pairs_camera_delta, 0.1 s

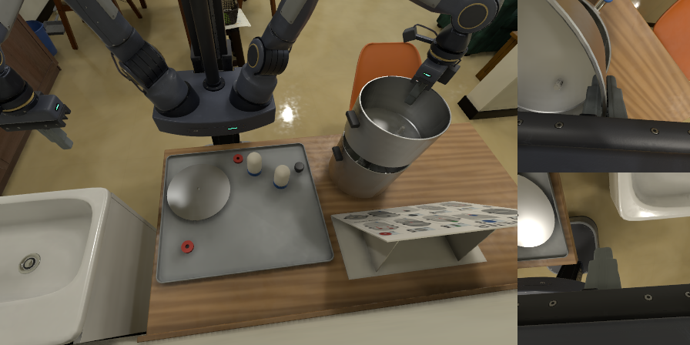R -450 -69 552, -1 50 86, -99 10 -6, 0. L 416 -202 645, 0 50 87, 67 -64 37, 4. Base. Camera 735, 1 -51 -86

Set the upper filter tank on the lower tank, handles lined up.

R: position x=+0 y=+0 z=+0 rotation rx=+0.0 ry=+0.1 rz=+0.0 grip=+1 | L: position x=+11 y=+2 z=+17 rotation rx=-0.6 ry=-0.4 rz=+0.1 grip=-4 | base forward=+0 left=+0 turn_left=+0.0
